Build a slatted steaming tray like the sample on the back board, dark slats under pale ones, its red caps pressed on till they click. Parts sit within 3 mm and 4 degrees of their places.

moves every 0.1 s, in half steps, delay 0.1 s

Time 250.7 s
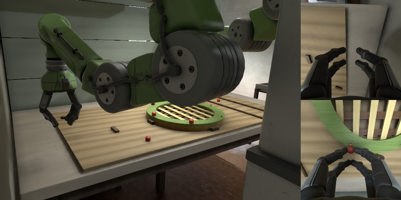C515 R536563540500600500414500449013t519486646i518515646m482504646r482493646e560495466 L431556408500600500414500450024t519520646i518480647m482480646r482520647e483519356

R505502491
R507506491
R505510491
R503510494
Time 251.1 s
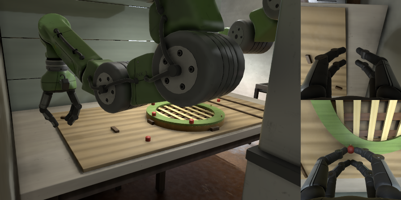C515 R537564539500600500414500449013t519486646i518515646m482504646r482493646e560497465 L431556408500600500414500450024t519520646i518480647m482480646r482520647e483519356

R502508496
R500506498
R500506496
R502504496
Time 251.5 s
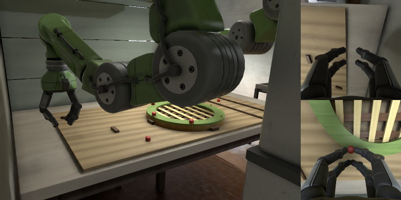C515 R537566539500600500414500449013t519486646i518515646m482504646r482493646e560498465 L431556408500600500414500450024t519520646i518480647m482480646r482520647e483519356

R502504496
hold
R502502496
hold
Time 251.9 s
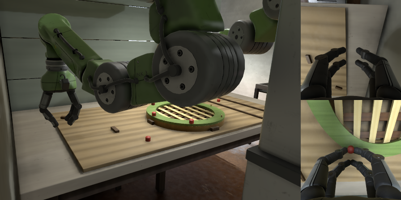C515 R537568539500600500414500449013t519486646i518515646m482504646r482493646e560498465 L431556408500600500414500450024t519520646i518480647m482480646r482520647e483519356

hold
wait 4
R500500496t500505498i500493498m500494497r500506497
R500502496t500499500i500499500m500499500r500501500
Ri500501500m500501500r500499500
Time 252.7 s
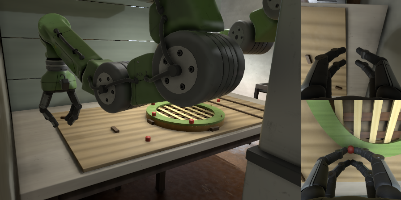C515 R537568539500600500414500449013t519486646i518515647m482505646r482493646e560499465 L431556408500600500414500450024t519520646i518480647m482480646r482520647e483519356

R502498498t500499500i500502500m500502500r500498500
R502488496t500498500r500498500
R504476496t500497500i500502500m500503500r500497500
R508474499t500494500i500506500m500510500r500490500
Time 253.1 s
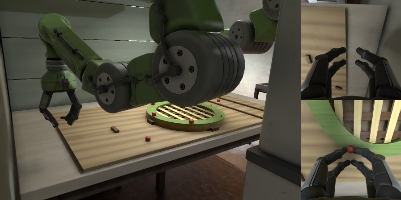C515 R537568539500600500414500449018t519484647i518517647m482507647r482491646e560498465 L431556409500600500414500450024t519520646i518480647m482480646r482520647e483519356

R515480504t500497500i500504500m500512500r500490500
R521490508t499499500i500501500m500510500
R523500507m500506500
R516508502
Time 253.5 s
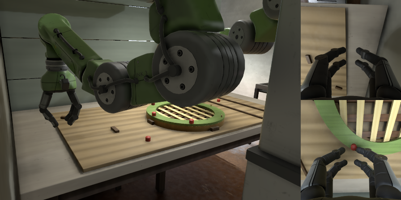C515 R540564540500600500414500449026t519479647i518521647m482517646r482482646e562497466 L431556408500600501414500450024t519520646i518480647m482480646r482520647e483519356

R506514497
R499518494
R499526490
R499532490i500502501
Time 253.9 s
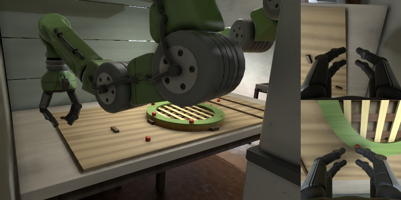C515 R541566541499600500414499449023t518480647i518518646m482520647r482480647e562497467 L431556408500600501414500450024t519520646i518480647m482480646r482520647e483519356

R503540490i500504502
R505538491i500506504
Ri500508506
Ri500510508
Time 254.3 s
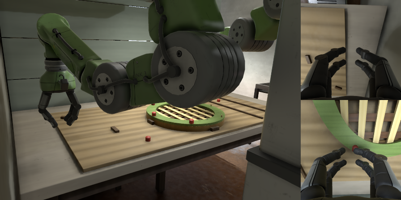C515 R540567540499600500414499450018t518480647i518514641m482520647r482480647e562497467 L431556408500600501414500449024t519520646i518480647m482480646r482520647e483519356

Ri500512508
R509532495i500514509
R510518499i500515509
R510502501i500516509
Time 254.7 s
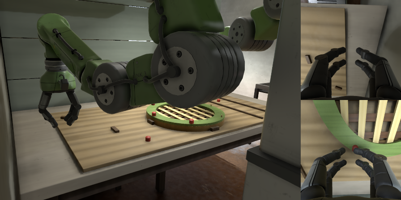C515 R540567540499600500414499450019t518480647i518515643m482520647r482480647e562497467 L431556408500600501414500450024t519520646i518480647m482480646r482520647e483519357

R505486495i500516508
R496472484i500514505
R480474454
R469482425i500495497
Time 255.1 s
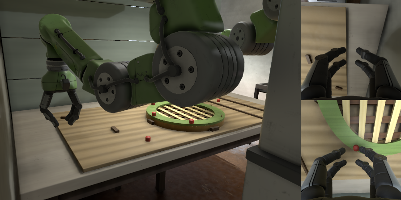C515 R541563539499600500414499450035t518480647i518530652m482520647r482480647e562497465 L431556409500600500414500450024t519520646i518480647m482480646r482520647e483519357

R460494400i500490496
R453496395i500491496
R453502391
R453502391i500498499
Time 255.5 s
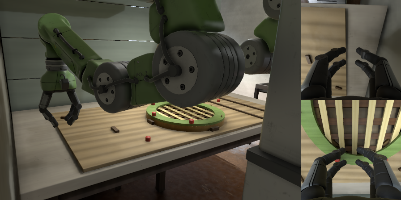C515 R532561519499600501414500449026t518480647i518522648m482520647r482480647e561510450 L431556408500600501414500449024t519520646i518480647m482480646r482520647e483519356

R453502393
R451500391
R451500391
R453500391
